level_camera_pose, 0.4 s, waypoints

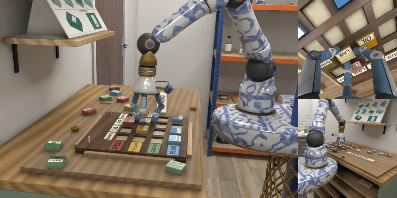R -3 362 984, -2 99 -10, -93 -5 -36, 38, tips 0 -29 146, 22 12 146, -24 14 146. Base. Camera 418, 1 28 96, 100 -3 0
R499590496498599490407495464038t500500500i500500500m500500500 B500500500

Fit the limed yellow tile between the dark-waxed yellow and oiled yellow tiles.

R499591496498599490407495464023t500502499m502497499
